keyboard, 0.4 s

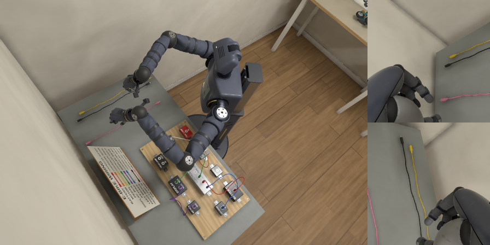R -135 1179 755, 23 96 14, -96 20 21, 10, tips 15 29 125, 15 65 126, 7 43 74, -10 40 66, -22 39 59. L -197 1180 561, -17 98 -12, 87 9 -48, 9, tips 15 -29 125, 16 -65 125, 7 -43 74, -10 -40 66, -22 -39 60. Base. Camera 1448, 11 89 44, 99 -12 0

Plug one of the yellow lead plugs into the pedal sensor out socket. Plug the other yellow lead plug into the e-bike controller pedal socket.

R> x1 B 21 -2 -9.2
